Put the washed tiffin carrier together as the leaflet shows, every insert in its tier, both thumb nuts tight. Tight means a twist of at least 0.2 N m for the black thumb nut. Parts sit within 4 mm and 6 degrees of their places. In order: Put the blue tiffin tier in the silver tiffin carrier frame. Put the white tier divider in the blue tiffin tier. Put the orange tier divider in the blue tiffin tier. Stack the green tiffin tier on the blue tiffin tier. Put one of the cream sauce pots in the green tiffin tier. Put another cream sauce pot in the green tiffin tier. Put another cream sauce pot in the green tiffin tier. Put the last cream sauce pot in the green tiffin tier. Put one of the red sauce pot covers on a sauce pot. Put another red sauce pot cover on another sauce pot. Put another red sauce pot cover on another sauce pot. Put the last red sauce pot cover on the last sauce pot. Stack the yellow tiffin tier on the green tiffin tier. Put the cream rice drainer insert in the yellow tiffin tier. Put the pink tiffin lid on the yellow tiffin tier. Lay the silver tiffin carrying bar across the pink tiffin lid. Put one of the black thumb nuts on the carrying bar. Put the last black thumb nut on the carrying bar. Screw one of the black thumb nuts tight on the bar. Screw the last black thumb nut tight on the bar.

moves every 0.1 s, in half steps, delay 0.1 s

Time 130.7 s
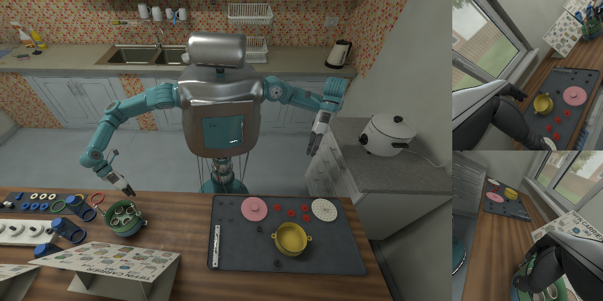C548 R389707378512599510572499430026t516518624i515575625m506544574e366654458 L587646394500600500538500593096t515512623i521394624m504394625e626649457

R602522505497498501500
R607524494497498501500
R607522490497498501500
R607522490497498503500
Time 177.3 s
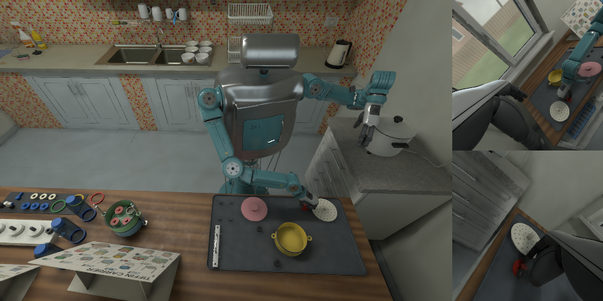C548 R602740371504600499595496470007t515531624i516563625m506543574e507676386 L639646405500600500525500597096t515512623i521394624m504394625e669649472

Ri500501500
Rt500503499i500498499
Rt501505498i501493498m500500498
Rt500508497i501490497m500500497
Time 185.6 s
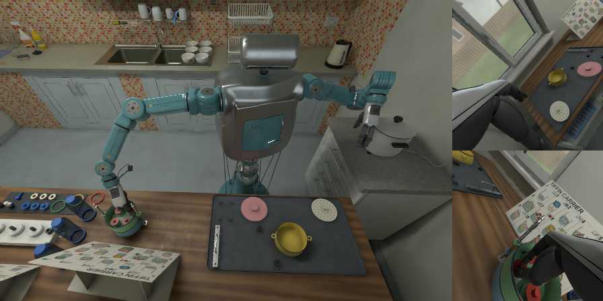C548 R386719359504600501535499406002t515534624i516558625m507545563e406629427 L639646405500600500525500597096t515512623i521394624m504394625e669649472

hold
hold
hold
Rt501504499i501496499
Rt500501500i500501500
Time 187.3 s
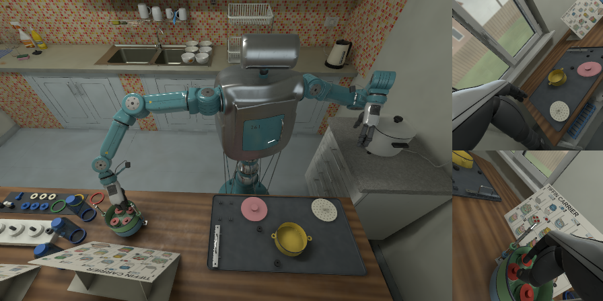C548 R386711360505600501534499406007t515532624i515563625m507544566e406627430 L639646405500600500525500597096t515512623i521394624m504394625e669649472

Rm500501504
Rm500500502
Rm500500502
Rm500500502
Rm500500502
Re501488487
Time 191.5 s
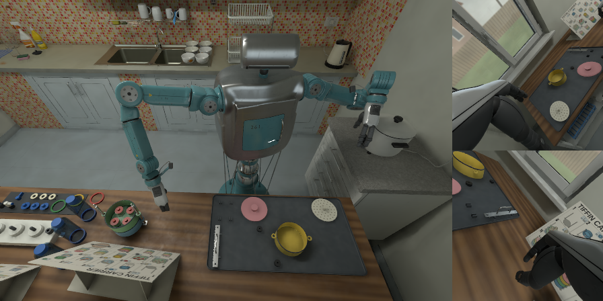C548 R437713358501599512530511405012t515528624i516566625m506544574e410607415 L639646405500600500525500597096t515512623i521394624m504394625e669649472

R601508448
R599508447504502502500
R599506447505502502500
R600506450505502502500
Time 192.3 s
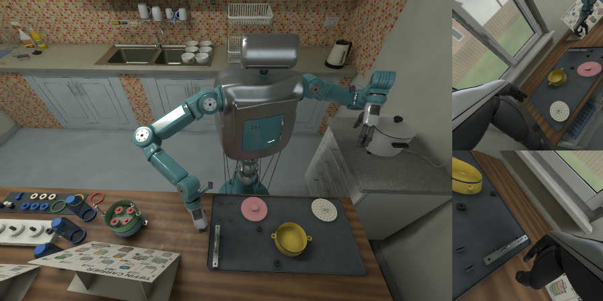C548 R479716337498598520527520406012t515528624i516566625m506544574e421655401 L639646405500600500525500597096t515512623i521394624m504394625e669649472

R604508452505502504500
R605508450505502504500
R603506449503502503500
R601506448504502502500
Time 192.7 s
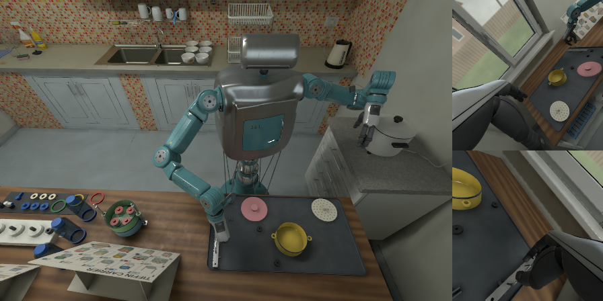C548 R498718328496597523526524406012t515528624i516566625m506544574e437666390 L639646405500600500525500597096t515512623i521394624m504394625e669649472

R600508450505502502500
R602508451505502502500
R603506449503502503500
R600506452503502503500
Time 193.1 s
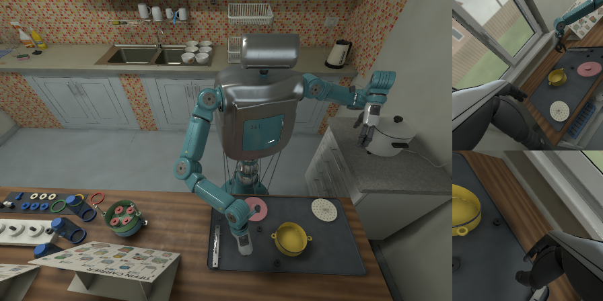C548 R520719317494596528524528407012t515528624i516566625m506544574e460669378 L639646405500600500525500597096t515512623i521394624m504394625e669649472

R583506460
R559504469502500501500
R531504483
hold
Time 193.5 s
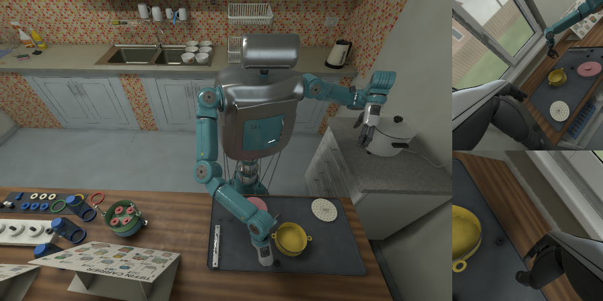C548 R535720310493595530523531408012t515528624i516566625m506544574e482665371 L639646405500600500525500597096t515512623i521394624m504394625e669649472

hold
hold
hold
R500500500
Rt500495501i500506501m500500504
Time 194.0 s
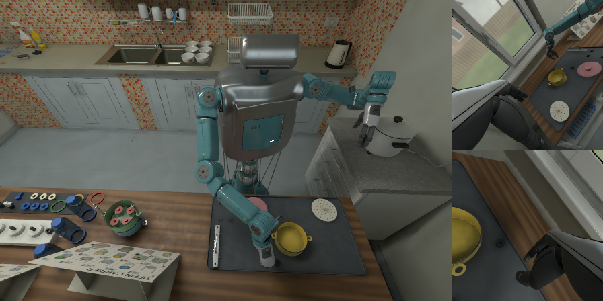C548 R536720310493595530523531408012t515528624i516566625m506544574e483664371 L639646405500600500525500597096t515512623i521394624m504394625e669649472

Rt500484503i500518502m499502520
Rt500471501i503529501m498523542
Rt500468498i503528498m496555544
Rt500476496i505521496m499553528
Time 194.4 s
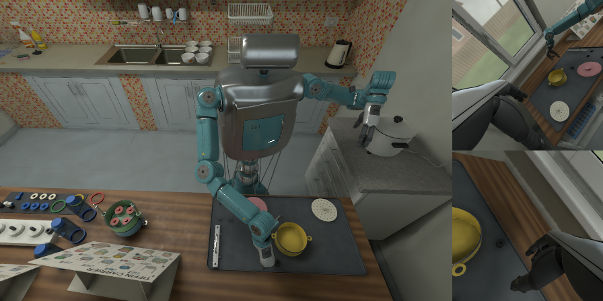C548 R536720310493595530523531408051t515506626i517590628m505555608e483664371 L639646405500600500525500597096t515512623i521394624m504394625e669649472

Rm500539508
Rm501517500
Ri501502500
hold
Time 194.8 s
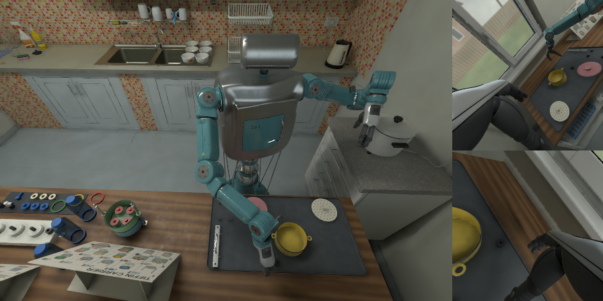C548 R536720310493595530523531408096t515489623i521605624m504605626e483664371 L639646405500600500525500597096t515512623i521394624m504394625e669649472

hold
B500500507
B500500523
B501500540
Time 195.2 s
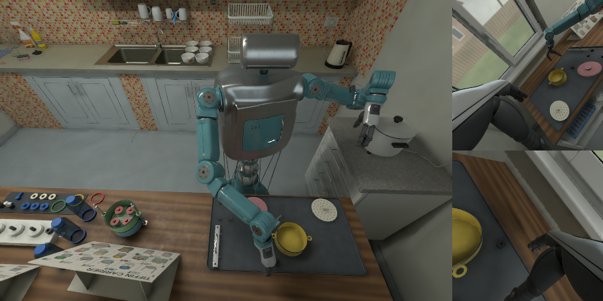C548 R538720309493595530524531408096t515488623i521606624m504606625e484664371 L639646406500600500523500597096t515512623i521394624m504394625e669649473

B501501553
B501501561
B501501563
B501501557
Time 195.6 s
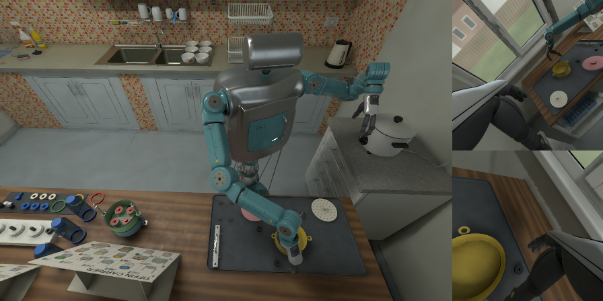C548 R564720312488595528539531413096t515488623i521606624m504606625e499664363 L648646424500600500507500600096t515512623i521394624m504394625e666649492

B501500546
B500500530
B500500513
hold
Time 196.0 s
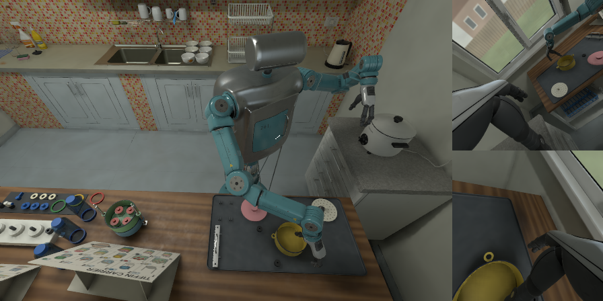C548 R582720316484595526549531419096t515488623i521606624m504606625e513664359 L652646438500600500495500600096t515512623i521394624m504394625e660649510

hold
hold
hold
hold
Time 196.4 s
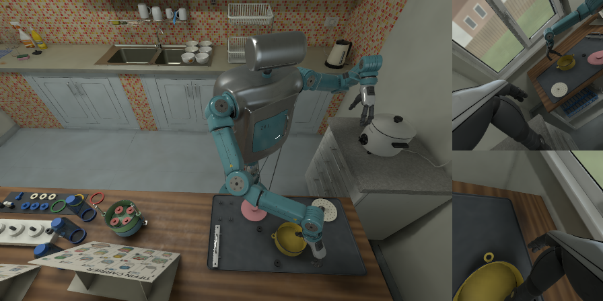C548 R582720316484595526549531419096t515488623i521606624m504606625e513664359 L652646437500600500495500600096t515512623i521394624m504394625e660649510

hold
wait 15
R500514500t500509502i500497501m500497500
R501526503t500514502i500492501m500492500
R500530504t500517501i500489501m500488500
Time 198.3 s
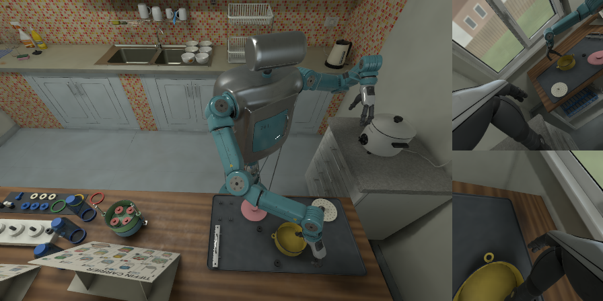C548 R582722316484595526549531419096t515493624i521604625m504604625e514665359 L652646437500600500495500600096t515512623i521394624m504394625e660649511

R501524503t500512500i500488500m500488500
R500514500498500499500t500511500i500489500m500488500
Rt500512500i500489500m500488500
Rt500515500i500488500m500488500
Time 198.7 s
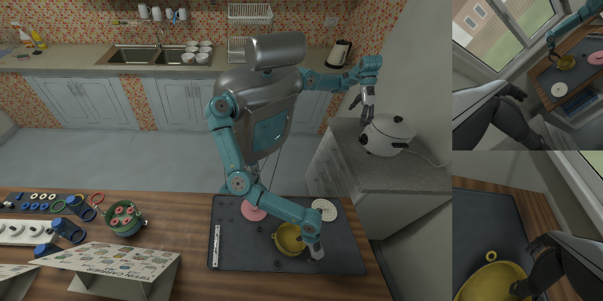C548 R582726316484595526549530419067t515508624i521590625m504591625e514666360 L652646437500600500495500600096t515512623i521394624m504394625e660649511

Rt500512500i500489500m500488500
Rt500510500i500488500m500488500
Rt500504500i500488500m500488500
Rt500502500i500494500m500495500
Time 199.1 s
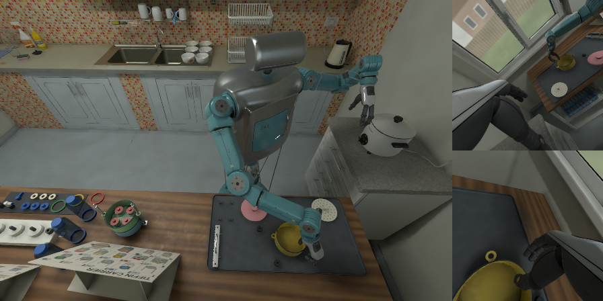C548 R582726316485595526549530418034t515524625i521573626m504573625e514666360 L652646437500600500495500600096t515512623i521394624m504394625e660649511

Rt500503500i500495500m500495500
Rt501509498i500494499m500497499
R500502500t500502500i500498500m500498500
R500504500
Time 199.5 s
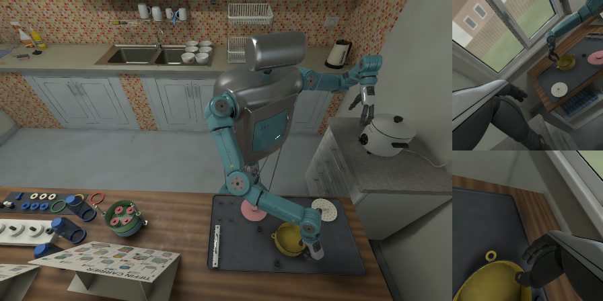C548 R582726316485595526549530418024t515528624i521566625m504567625e514666360 L652646437500600500495500600096t515512623i521394624m504394625e660649511

R500504500
R500504500
R500506500
R500506500
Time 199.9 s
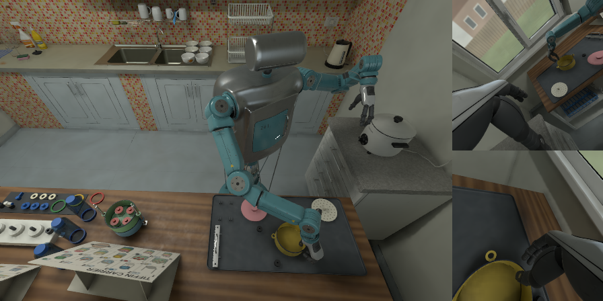C548 R582727316485595526549530418024t515528625i521566626m504567625e514667360 L652646437500600500495500600096t515512623i521394624m504394625e660649511

R500506500
R500508500500502500500
R500512500
R500516500
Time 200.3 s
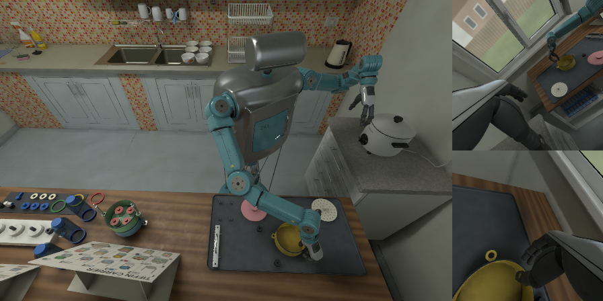C548 R582728316485595526549530418024t515528625i521566626m504567625e515667361 L652646437500600500495500600096t515512623i521394624m504394625e660649511

R500522500
R500524500
R500520500
hold
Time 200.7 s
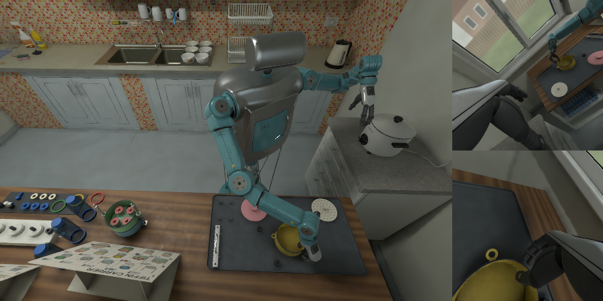C548 R582732316485595526549530418024t515528625i521566626m504567625e516668362 L652646437500600500495500600096t515512623i521394624m504394625e660649511

hold
hold
Rt500503500i500496500m500496500
Rt500505500i500494500m500495500
Rt500505500i500494500m500495500
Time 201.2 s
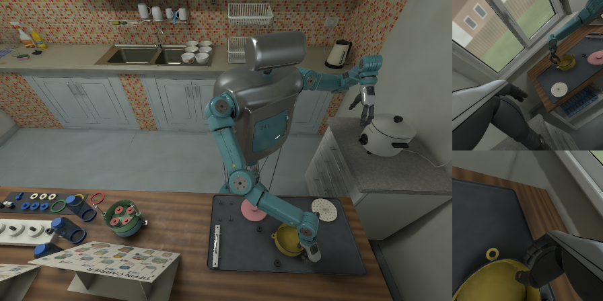C548 R582734316485595526549530418021t515529625i521564626m504565626e516668362 L652646437500600500495500600096t515512623i521394624m504394625e660649511

Rt500505500i500494500m500495500
Rt500505500i500494500m500495500
Rt500505500i500494500m500494500
Rt500505500i500493500m500494500
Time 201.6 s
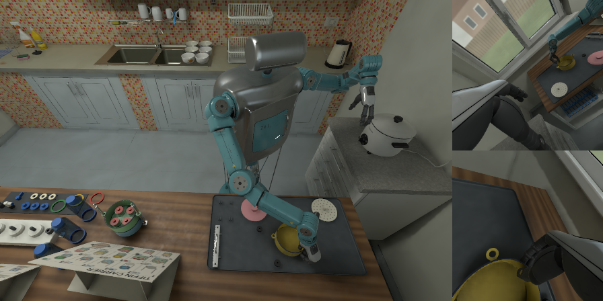C548 R582734316485595526549530418009t515534625i521558626m504559626e516668362 L652646437500600500495500600096t515512623i521394624m504394625e660649511

Rt500505500m500494500
R497496501i500498499m500495500
R486480503t501508497i499493497m500498498
R468464503t502515494i499489496m500497497
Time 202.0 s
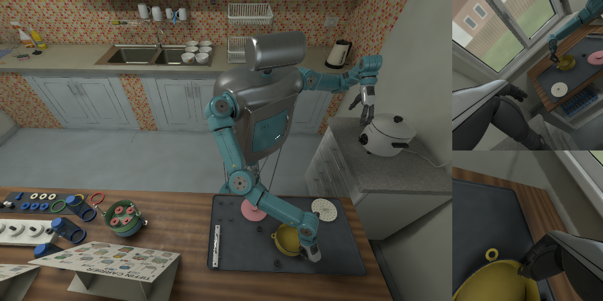C548 R582733316485595526549530418001t515537625i521553626m504553626e516668362 L652646437500600500495500600096t515512623i521394624m504394625e660649511

R436458507t502521491i499488495m500496497
R407462512502498501500m500497498
R394462513i499491496
R394464513502498501500t503519493
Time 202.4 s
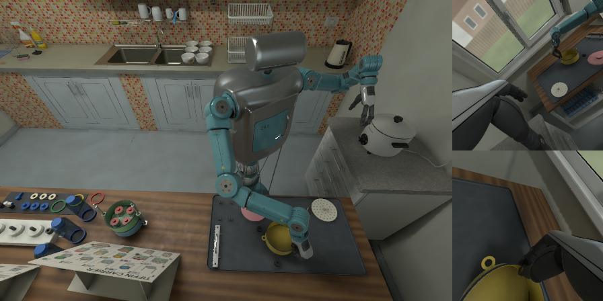C548 R569726318485596525549529418000t514538625i522549625m504553625e500670360 L652646437500600500495500600096t515512623i521394624m504394625e660649510

R393464514e389486499
R393466514502498501500
R392464512
R392466512t504520492i498492496
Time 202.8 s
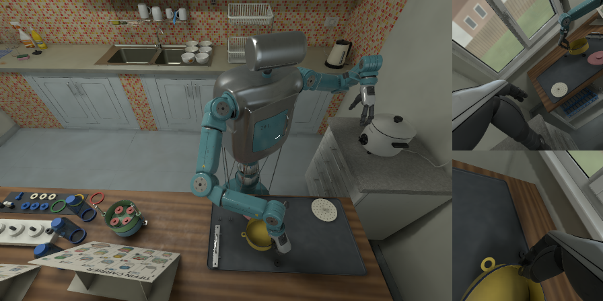C548 R547718320485596525550529418000t514538625i522549625m504553624e476669360 L652646437500600500495500600096t515512623i521394624m504394625e660649511

R394466513
R393466514502498501500
R394464513
R394464513
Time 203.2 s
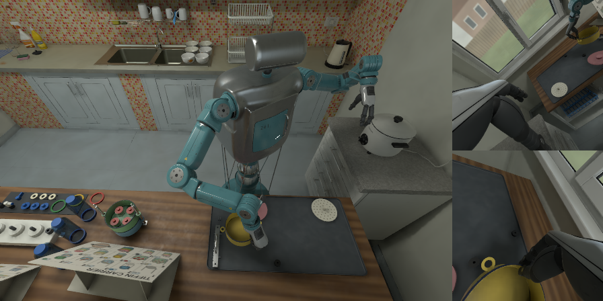C548 R525711323485596525551529419000t514538624i521549625m504553624e455660364 L652646437500600500495500600096t515512623i521394624m504394625e660649511

R392466512
R392466512502498501500
R394464513
R394464513501498503500
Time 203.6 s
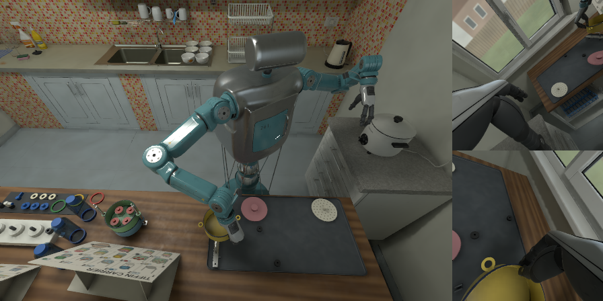C548 R500703326485596525552529420000t514538624i521549625m504553624e433632373 L652646437500600500495500600096t515512623i521394624m504394625e660649511

R394464513e482336536
R392464512502500501500
R392462512
R390462511
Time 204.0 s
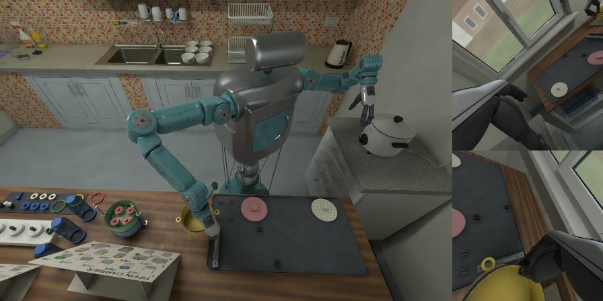C548 R481697328484595525553530420000t514538624i521549625m504553624e430607379 L652646437500600500495500600096t515512623i521394624m504394625e660649510

R392464512500498500500
R394466513
R394466513501498503500t505520492i500492496
R393464514
